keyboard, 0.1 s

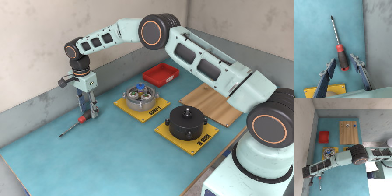R -251 685 831, -1 100 0, -80 -1 60, 56. Base. Camera 1583, -1 60 80, 100 1 0

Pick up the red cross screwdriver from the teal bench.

> f2
